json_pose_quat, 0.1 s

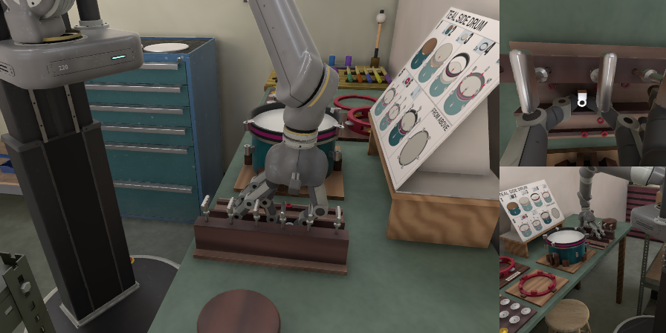R 613 147 27, -6 -4 -100, -86 -50 7, 11, tips 0 -20 176, 30 112 167, 0 14 178, -30 111 167. Base. Camera 954 -342 468, -59 65 -47, 75 66 -2
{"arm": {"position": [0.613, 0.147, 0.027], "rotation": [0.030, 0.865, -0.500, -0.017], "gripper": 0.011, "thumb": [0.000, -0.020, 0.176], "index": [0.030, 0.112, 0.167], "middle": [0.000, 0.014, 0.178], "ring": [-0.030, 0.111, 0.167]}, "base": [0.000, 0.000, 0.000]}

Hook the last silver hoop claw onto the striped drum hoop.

{"arm": {"rotation": [0.030, 0.866, -0.499, -0.017], "gripper": 0.000, "thumb": [0.000, -0.014, 0.174], "index": [0.030, 0.106, 0.171], "middle": [0.000, 0.007, 0.175], "ring": [-0.030, 0.103, 0.172]}}
